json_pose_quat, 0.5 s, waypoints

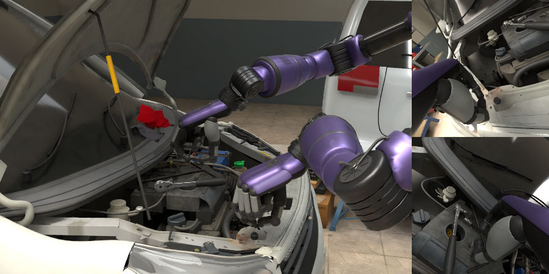R 905 -159 131, 8 1 -100, 99 10 8, 9, tips 30 57 196, 30 108 198, 11 76 129, -17 70 115, -37 68 104. L 637 141 57, 6 3 -100, -95 -31 -7, 0, tips 30 -67 195, 32 -94 199, 11 -79 110, -18 -75 98, -39 -73 89. Camera 442 1545 726, 23 -93 -27, -97 -24 1
{"right": {"position": [0.905, -0.159, 0.131], "rotation": [0.024, 0.670, 0.742, 0.029], "gripper": 0.009, "thumb": [0.030, 0.057, 0.196], "index": [0.030, 0.108, 0.198], "middle": [0.011, 0.076, 0.129], "ring": [-0.017, 0.070, 0.115], "little": [-0.037, 0.068, 0.104]}, "left": {"position": [0.637, 0.141, 0.057], "rotation": [0.029, -0.808, 0.588, -0.018], "gripper": 0.000, "thumb": [0.030, -0.067, 0.195], "index": [0.032, -0.094, 0.199], "middle": [0.011, -0.079, 0.110], "ring": [-0.018, -0.075, 0.098], "little": [-0.039, -0.073, 0.089]}}

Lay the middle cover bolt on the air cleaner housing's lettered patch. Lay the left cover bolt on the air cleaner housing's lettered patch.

{"right": {"position": [0.904, -0.163, 0.141], "rotation": [0.022, 0.669, 0.742, 0.026], "gripper": 0.011, "thumb": [0.029, 0.054, 0.196], "index": [0.030, 0.110, 0.198], "middle": [0.011, 0.077, 0.130]}, "left": {"position": [0.640, 0.137, 0.061], "rotation": [0.029, -0.807, 0.589, -0.018], "thumb": [0.030, -0.073, 0.193], "index": [0.033, -0.087, 0.196], "little": [-0.038, -0.073, 0.089]}}
